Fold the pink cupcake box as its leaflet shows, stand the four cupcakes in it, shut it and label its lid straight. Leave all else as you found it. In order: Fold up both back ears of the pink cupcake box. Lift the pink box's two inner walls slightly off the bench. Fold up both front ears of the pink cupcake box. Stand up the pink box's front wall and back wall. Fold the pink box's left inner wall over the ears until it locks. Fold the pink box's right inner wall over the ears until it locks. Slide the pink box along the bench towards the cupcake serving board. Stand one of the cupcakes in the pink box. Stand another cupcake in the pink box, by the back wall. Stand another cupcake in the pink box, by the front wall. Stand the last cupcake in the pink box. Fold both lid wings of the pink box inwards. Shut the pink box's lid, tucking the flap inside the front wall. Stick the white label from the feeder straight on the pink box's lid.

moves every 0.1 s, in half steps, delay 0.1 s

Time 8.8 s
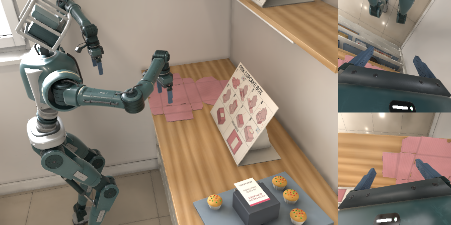C534 R481719613501600500457500590110e451681545 L391701662499600500456500590110e349626722

hold
R500494500 L500494500
R500480500e500482500 L500480500e500482500
R500462500e500464500 L500464500e500464500
R500454500e500454500 L500454500e500454500
R500458500e500456500 L500458500e500456500
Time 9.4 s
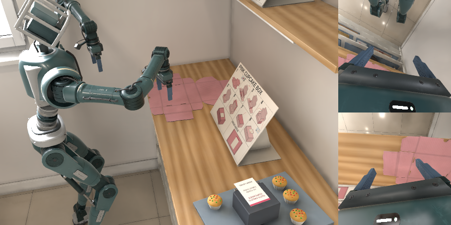C534 R481713613501600501457500590110e452677545 L391696662499600500456500590110e349623722

R500468500e500464500 L500468500e502462499
Re500480500 L500484500e502480499
R500498500
hold
hold
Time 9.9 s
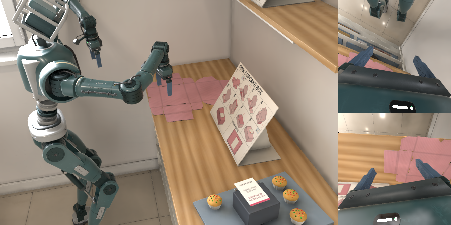C534 R481708613501600500457500590110e451670545 L391690662499600500456499590110e349615722

hold
L500500500
B504496498
B510490494
B517483489
B522477485
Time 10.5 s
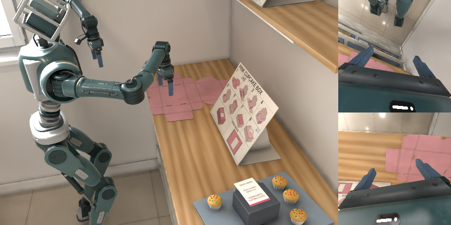C534 R485707609501600500458500591110e455670542 L396690660499600500458500591110e356616720

B527471482
B531467480
B534465479
B534465478
B533465479
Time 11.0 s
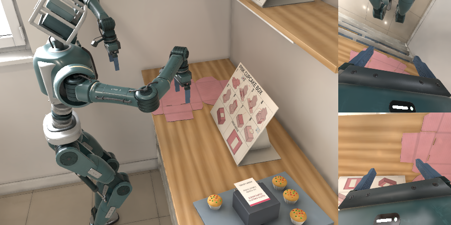C534 R507708589501600500465500594110e472670525 L422690647499600500464500593110e386616710

B531468480
B528471482
B522477486
B516483490
B509491494
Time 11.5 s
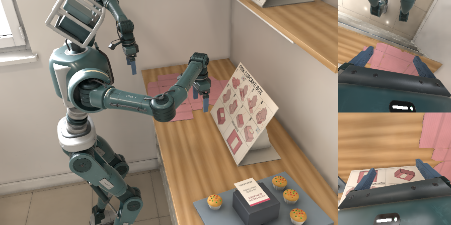C534 R523708573500600501470500595110e483670512 L441690635499600500470499595110e407616701

hold
hold
hold
hold
hold
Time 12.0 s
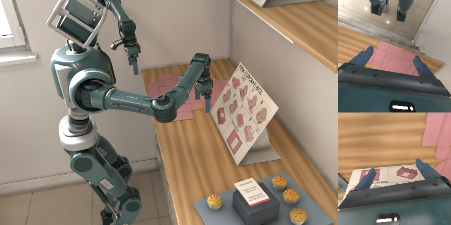C534 R524708572501600500471500596110e485670509 L443690634499600500470500596110e410616699

R497496511492502496460 L530514532500500500460
R495490523487504492460e513478525 L557528565500500500460
R495488529484504489460e513468534 L576538589500498500460
R494488527484504489460e511462532 L583540592499498498460
R494488525484504489460e509458535 L586540594499498498460
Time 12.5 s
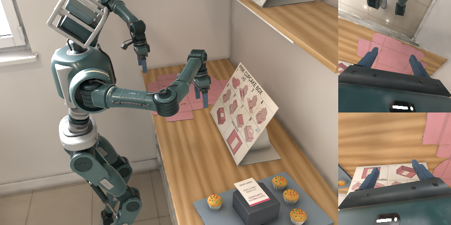C534 R523705577508599489474512596082e487664515 L457697650499600500470500595078e411625707

R494486525482504489460e509460541 L587540596502500499460
R494486527482504489460e508460544 L588542599502500499460
R494488527482504489460e505456547 L587542598501498497460
R492486528482504489460e502452550 L587542598501498497460
R492486528484504489460e500458551 L587540596501500497460
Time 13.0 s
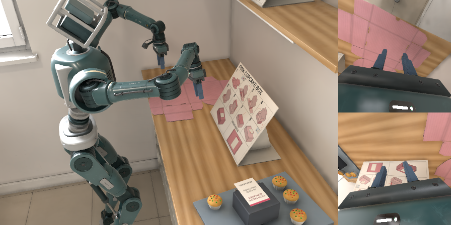C534 R522703583516595474479529594042e489655525 L477707673499600500469500595037e414633711

R494486527484504489463e497460549 L588540595501500497467
R495488523484504490500e496462550 L586540594
R495488523487504492500e494468546 L583538591e549556488
R494488521487504492500e494474544 L577536586
R494490521487502492500e492476545 L567534575499498498500
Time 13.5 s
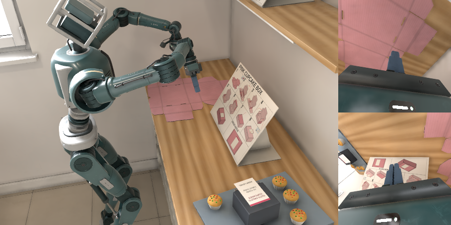C534 R520699590523589461486543589000e488645538 L499718697499600500468500595000e425645709

R496490518487502492500e491480543 L556526560
R497492511492502494500 L534514533
hold
L504498499
hold
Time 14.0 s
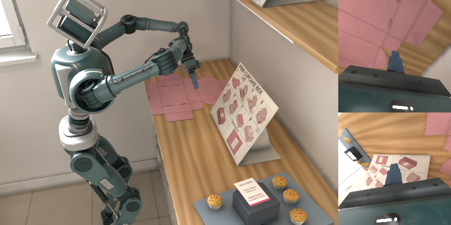C534 R519697593527584454490550586000e487641546 L508723707500600500468500595000e434654704

R500506506503500501500 L502502499
R501532535511498509500e498500520 L503518501
R501560567524494515500e502516533 L504534501
R501578592532494519500e509546539 L504542501
R499588604535494522500 L504542499
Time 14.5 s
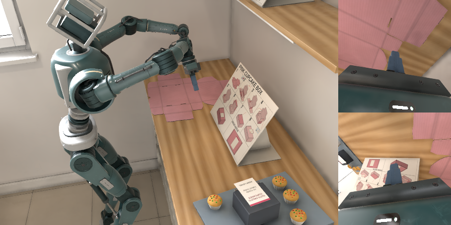C534 R520705602521591464484539591000e487642550 L508727707500600500468500595000e435655704

R499592606537492523500 L504542499
R499592606537492523500 L503540501
R499594593534494520500 L503538501
R499590574526494515500 L502536499
R499586547518496509500 L499536498
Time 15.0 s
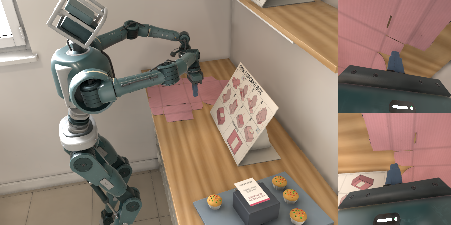C534 R519732629502600496474505596000e488665564 L509739707500600500468500595000e437662702

R499578523510498505500 L500534500
R501560508 L500532500
R501542502 L500532500
R500532500 L500532500
R499528498 L500528500
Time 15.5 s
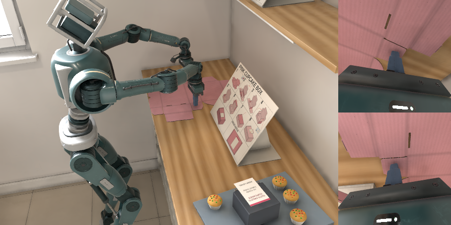C534 R519746632500600500473500596000e486674567 L509748707500600500468500595000e438667701

R500516500 L500516500
hold
L503506501
hold
R501516497
R504514494 L498508494
R510510486 L493510485
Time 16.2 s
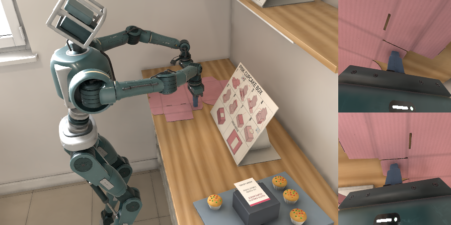C534 R519746632500600500473500596000e486674567 L509749707500600500468500595000e438668701

R517510475 L484510472
R525510467 L478510459501500502500
R527510461 L475510456
R526510464 L475510456
R522510470 L477510463e494484506
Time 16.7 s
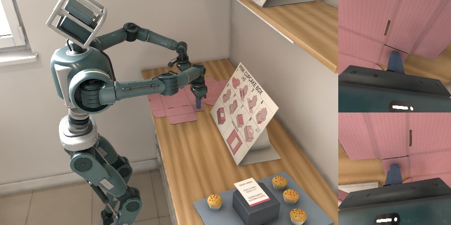C534 R524746627500600501472499596000e488674564 L504749699501600501468500595000e435665704

R515510476 L485510473
R510510484 L491510484
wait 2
R504510492
hold
R507510489 L495510491
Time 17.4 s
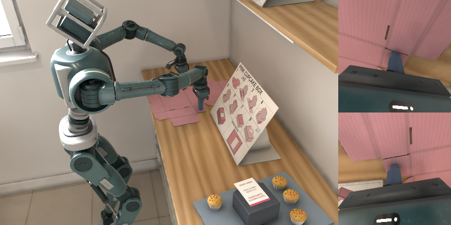C534 R526746624500600501472499596000e488674561 L502749695501600500468500595000e434662705

R510510484 L491510486
R511510482 L487510481
R511506482 L488506483
R510486472 L492486494
R510468461 L496466514499502503500
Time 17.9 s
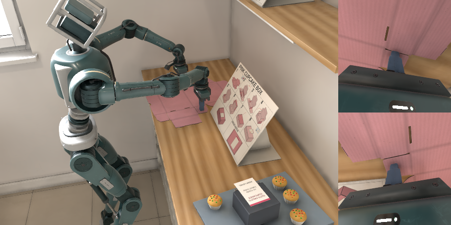C534 R527746620500600500473500596000e489673558 L500748692500600500468500595000e433661706

R508480455500502500500 L501466548500506500500
R505512452 L501488573499508498500
R503532465 L501516573500506500500
R502530487 L502528550500504500500
R499518498 L500532525500504500500
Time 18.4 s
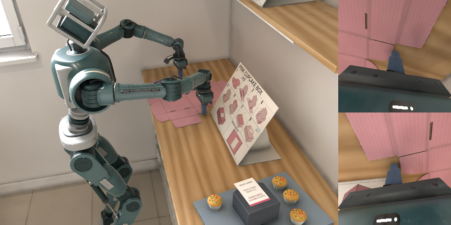C534 R529747611500600500473500596000e491673549 L500747706500600500473500596000e430663709

L501528508
L503518501
L502510499
hold
hold
R497508511 L506508485
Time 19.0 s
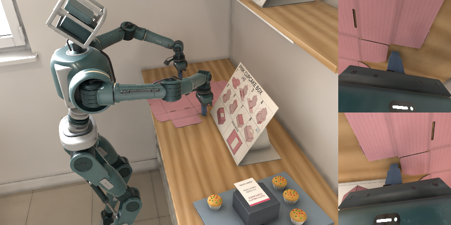C534 R529747611500600500473500596000e491673549 L500750707500600500474500596000e431665708

R496506518 L508508474
R494506521 L507506470
R497504516 L504504486
R496496514504498501500 L502496493495498497500
R497486516509498503500 L502486493491500497500
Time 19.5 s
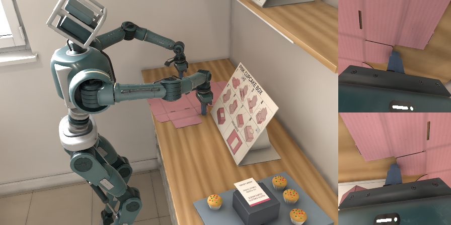C534 R529747612500600499474501597000e491673551 L500750704500600501473499596000e432664707

R495470516518500504500 L504470488484500495500
R492462521523500507500 L506460479477500493500
R490460528523498507500 L508460472477502493500
R490468528521498508500 L508468474479502492500e488490508
R497492503516500505500 L501494497484502495500
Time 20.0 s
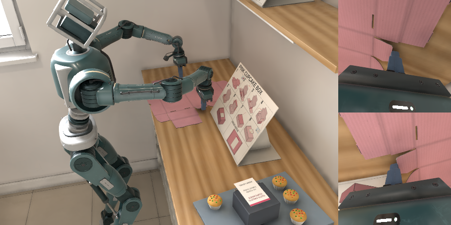C534 R528739615496599513474486595000e491672546 L501742702504599487473514595000e428663711

R504520475511500503500 L494520525489500497500
R508540466 L490540535
R506546473 L492546528
R503532489 L498532513
hold
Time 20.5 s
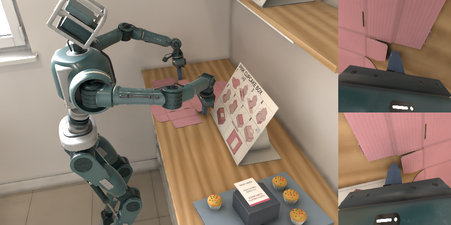C534 R529746610495598520474480594000e491676539 L499749707505598480473521594000e426668712

hold
hold
R496498514504500501500 L503498482497500499500
R492492526508500504500 L508494466493500498500
R491480530508500504500 L509480463493500498500
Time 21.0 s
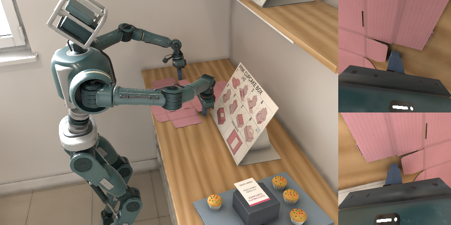C534 R529746612494597522474478594000e491676539 L500749705506597479473522594000e426668712

R494470525504500501500 L508468472493500498500
R490464535 L510464465
R485466545 L511470456
R483476556498498501500 L515478444503502501500
R481486563491498499500 L518486439512500504500
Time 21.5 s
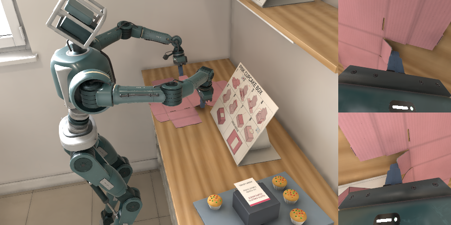C534 R526737621493597523474476593000e491673545 L503740695507597476474524593000e427664711

R483494563481500494500 L517494437519500506500e535472467
R481508563477502493500 L517508436523500507500e546474455
R483526558479500492500 L517526442521500506500
R488540546484500495500 L513540456516500505500
R492544532491500497500 L509546470509500503500
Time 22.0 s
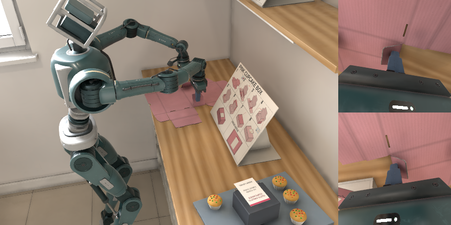C534 R522741636498600506473494596000e486673569 L507744680502600494473506596000e438660701

R495544516495500497500 L505542484505500503500
R498528507 L502526493
R500508500 L501508497
R502486493503500501500 L497488505496500499500
R506462481508500504500 L496464518491500497500
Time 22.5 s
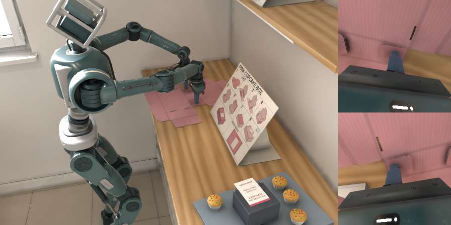C534 R521745638499600504473496596000e484676573 L507748678501600497473504596000e440662698

R513446458514500504500 L489446542485500494500
R517448436516500505500 L479448564484500495500
R518468403505500503500 L465470592496500499500
R513488375489500497500 L447490614509500503500e449484542
R486506361484500497500 L416506610516500505500e428486551
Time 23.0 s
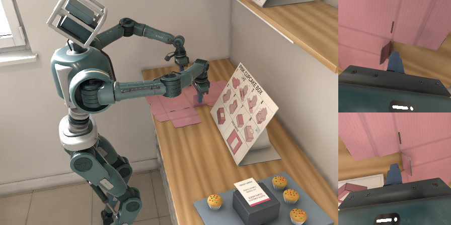C534 R525735621497599511473489596000e491670553 L502738695503599489473511596000e430659708

R457514365487500498500 L392514593514500504500e404500561
R444518375489500499500 L389520577509500503500e401510556
R443520392491500499500 L399522565507500502500
R453534421 L422536543505500503500
R464548449496500499500 L444546523
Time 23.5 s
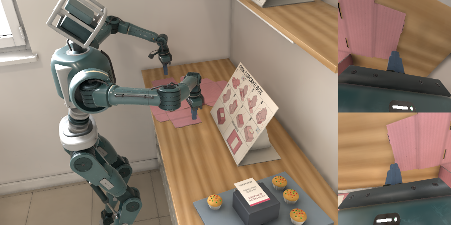C534 R514739589500600501473499596000e489666522 L476742716501600499473501596000e407659722

R482548477 L473546509e484528508
R494536494 L493536504503500501500
R500520500 L501520502
L500510500
hold
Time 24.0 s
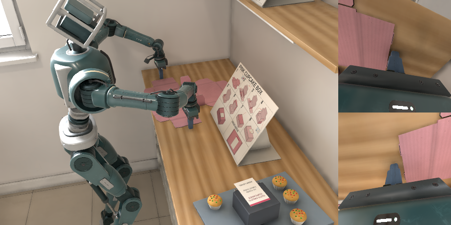C534 R511747585501600500473500596000e488669517 L470749718500600500473500596000e402663724

hold
R495508516 L503510489
R490506528 L506508479
R490506533e508496525 L507506477
R494504521 L505504484e504502499
R494496515505498503500e500500500 L503496491493500498500e496496501
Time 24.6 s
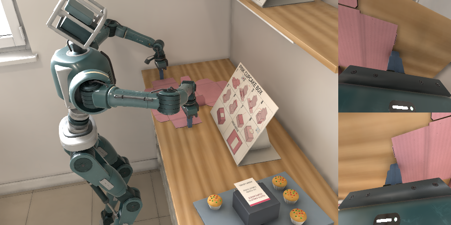C534 R510747588501600499474501596000e489669520 L471749716500600501473499596000e403664724

R494488515510498505500e497500491 L503488491489500497500
R494474515518500504500e494498477 L505474484484500495500
R494464521523500507500e492494471 L508462479479502492500
R490460528523500507500e492498475 L509460470475502494500
R490456539523498507500 L513458462477502493500
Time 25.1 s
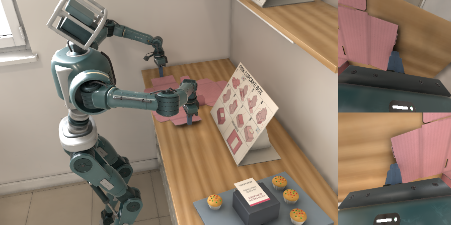C534 R509741590497599511474488596000e487668515 L471743714503599488473512596000e398663725

R486464547518498504500 L515466455484500495500
R485474549512498504500 L515474451489500497500
R484486554 L516486446491502499500
R490496539503500501500 L513496462
R499506504499500498500 L503506495502500499500
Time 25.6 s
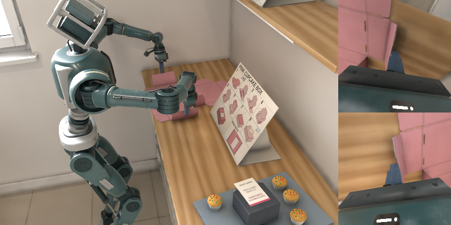C534 R506734599494598519473480594000e488666517 L474736705505598481474520594000e399662725

R510518465493500498500 L490518535507500502500
R517528436484500497500 L483528563516500505500e498496501
R513532426479500494500 L473532570521500508500
R470522436481500494500 L441522539520500504500
R420512455486500496500 L406514497514500504500
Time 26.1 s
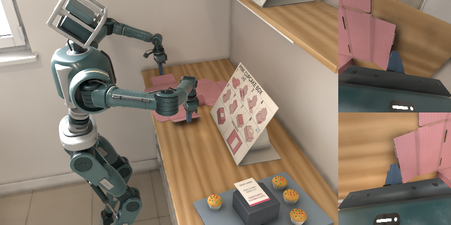C534 R508740587498600508473492596000e487666514 L470742716502600492473508596000e398661725

R389504476491500497500 L394508466509500503500
R388508493491500497500 L403510448508500504500
R418510533e517498545 L446512427505500503500
R449514568 L491514417
R473518578 L518518420
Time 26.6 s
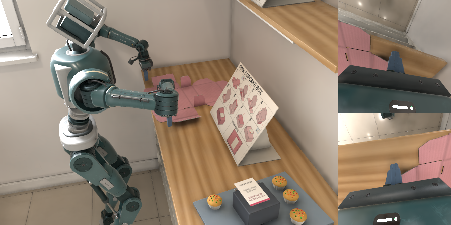C534 R484742587501600500473500596000e487666513 L449744703501600500473500596000e381664727

R483522563 L519522437
R489524537 L511524463e539498496
R494524515500500500500 L504526486
R501516502 L499518498
hold
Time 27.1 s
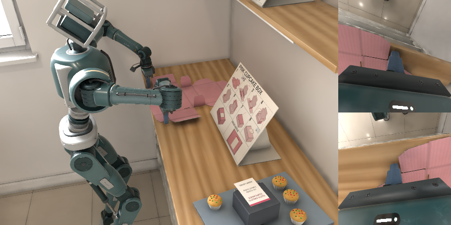C534 R481747598501600500473500596000e491669528 L452749692500600500473500596000e392663726

hold
R497508509 L502510487
R493506517 L503506478
R494506519 L503506476498500501500
R495504516 L504504488
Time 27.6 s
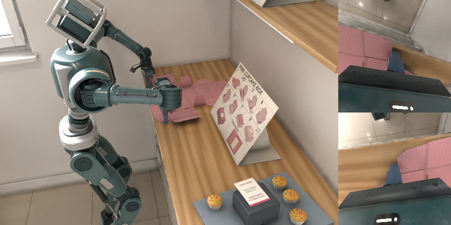C534 R480747599501600499473501596000e491670530 L452749690499600501473499596000e394663726

R496496514507500502500 L503496489493500498500
R496486514512498504500 L504486486488500496500
R496472518519498506500 L504470482481500494500
R493460523525500506500 L507460477476502491500
R490458528528500508500 L508460472474502492500
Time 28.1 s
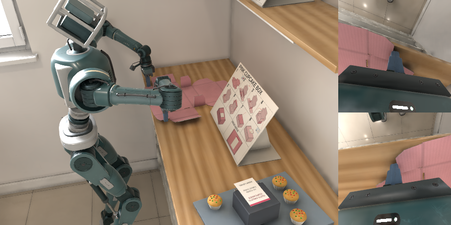C534 R480744600499600505473495596000e490669527 L452745690501600494472506596000e391663726

R490468528523498507500 L508468472477502493500
R497492503519498506500 L499494498482502496500
R505520477 L492522528489502497500
R508542466 L490544535
R506544475 L494544525
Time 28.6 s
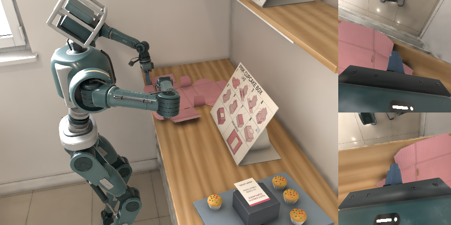C534 R480743599494598519473480594000e487671515 L452744691505598480473520594000e383665727

R504532486 L496532514
hold
R502500499502500499500
hold
R500500500
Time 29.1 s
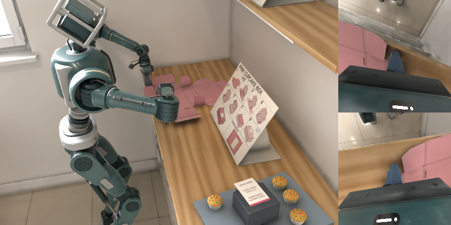C534 R481747597495598520474479594000e487673514 L451748693505598480474521594000e383666727

hold
hold
R497498516503500501500 L504496482495498497500
R496492533507498502500 L509492463492498496500
R495480535507498502500 L509482463493500498500
R492470528505500503500 L507470470496500499500
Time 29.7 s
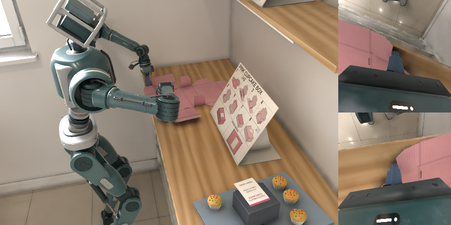C534 R481745601493597522473477593000e487673516 L452746689507597477473524593000e383666727

R489464537 L508466461e510486499
R488468546 L512470454e521486499
R483476558499500498500 L515480442501500502500e542486494
R485484558491500497500e518480578 L516484446509500503500e556482492
R482492561484500495500 L517492442518500504500
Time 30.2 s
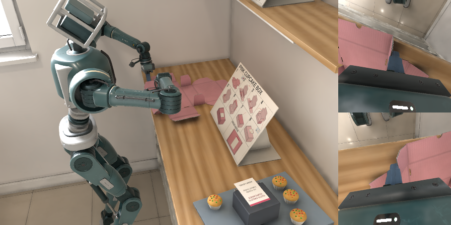C534 R477737612494598520473479594000e491669527 L455739678506598480473521594000e391662726

R483506564477500493500 L518506435521500508500
R483528556479500492500 L517526442519500506500
R488540546484500495500 L515538455516500505500
R490560528489500497500 L511546471509500503500
R496550518 L509542482505500503500
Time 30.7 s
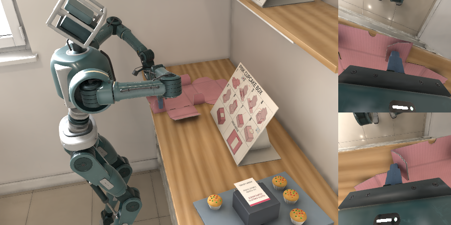C534 R474743625498600504472496596000e491670552 L459745665501600496472505596000e413661720

R496528508497500499500 L501526491
R498508501500500500500 L499514498
R502484493505500503500 L496492506496500499500
R506460479509500503500 L493468517491500497500e456486519
R513444458514500504500 L486450540484500495500e418486532
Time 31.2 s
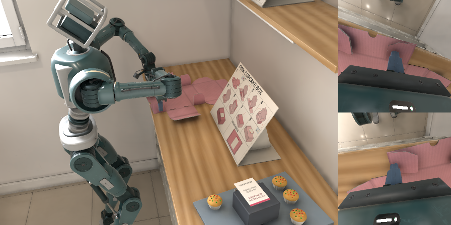C534 R474744625498600505472495596000e491671552 L459745665501600495472505596000e414661719

R515444442516500505500 L481446557482500496500e401492533
R517438444503500501500 L482438559497500499500
R514436453486500496500 L486434547514500504500
R508456474484500497500 L492456526516500505500
R503484489 L497484509
